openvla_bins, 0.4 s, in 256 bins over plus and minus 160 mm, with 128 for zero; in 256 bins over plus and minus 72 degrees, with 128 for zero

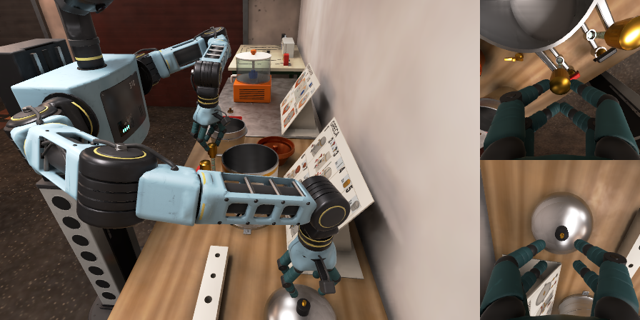R 137 253 547, 2 84 55, -100 6 -5, 41, tips 19 -29 131, 19 28 131, -19 29 131, -19 -29 131. L -102 -57 844, -7 79 61, -72 39 -58, 24, tips 19 20 131, 19 -20 131, -19 -6 126, -19 6 126. Base. Camera 634, -2 -84 -55

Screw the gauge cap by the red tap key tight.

128 128 128 128 128 128 93 128 128 128 128 128 128 128 128 128 128 128 128 139 127 130 130 198 172 20 128 128 128 128 128 128 128 128 128 128 128 128 128 128 128
